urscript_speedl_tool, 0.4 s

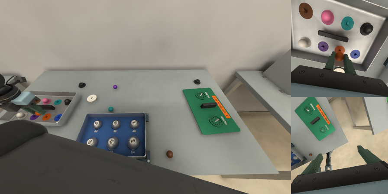R 461 137 105, 0 100 0, 97 0 -25, 110. L -515 407 237, 0 100 0, 100 0 -1, 26. Base. Camera 1287, 0 78 63, 100 0 0

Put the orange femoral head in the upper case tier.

speedl(in_tool([0.000, 0.000, 0.000, 0.00, 0.00, 0.00]), a=5) # right
rq_move(0) # right
speedl(in_tool([-0.001, 0.000, 0.061, 0.00, 0.00, 0.00]), a=5) # left
rq_move(255) # left
set_base([0.000, 0.000, 0.000])
